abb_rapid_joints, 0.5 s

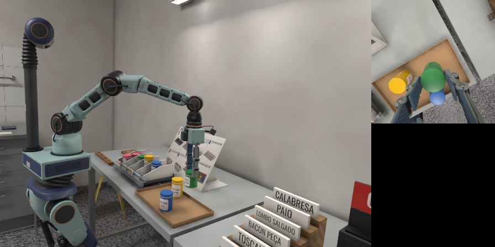R joints 77 51 24 59 -19 74 -27, 304 -578 1038, 1 0 -100, -47 -88 0, 52. Torso joints 405. Base. Camera -477 -1231 1382, 74 66 -14, 67 -74 5
MoveAbsJ [76.5,50.7,24.5,58.9,-19.4,73.6,-27.0], vmax, fine, tool0;
g_MoveTo 51.6;
Set_torso [405.5];
Set_base [0.0,0.0,0.0];

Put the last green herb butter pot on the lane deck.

MoveAbsJ [76.5,33.5,27.9,86.3,-16.7,64.4,-21.2], vmax, fine, tool0;
g_MoveTo 49.6;
Set_torso [406.3];
Set_base [0.1,-0.2,0.0];
